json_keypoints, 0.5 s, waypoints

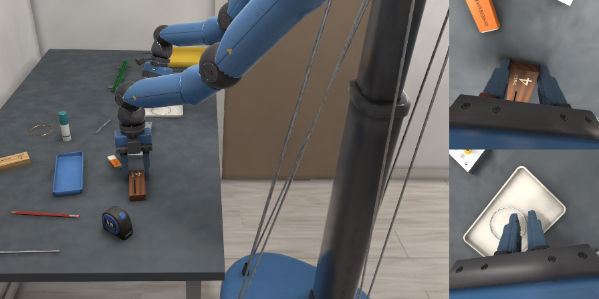R 497 -455 819, 20 30 -93, 83 -55 0, 15. L 491 -42 800, -2 10 -99, -98 -18 1, 47. Base. Camera 278 1012 1546, -2 -84 -53, -100 1 3
{"right": {"points": [472.7, -490.8, 931.5, 481.9, -445.2, 819.5, 511.4, -464.8, 819.5]}, "left": {"points": [493.4, -54.4, 919.0, 457.8, -48.4, 799.8, 523.2, -36.4, 799.4]}, "base": [0.0, 0.0, 0.000]}

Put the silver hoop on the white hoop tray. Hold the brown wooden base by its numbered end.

{"right": {"points": [456.6, -480.9, 1016.4, 450.9, -424.6, 904.6, 511.2, -464.8, 904.7]}, "left": {"points": [492.2, -52.3, 920.0, 449.0, -49.6, 800.4, 531.8, -34.6, 800.4]}, "base": [0.2, -0.2, 0.000]}
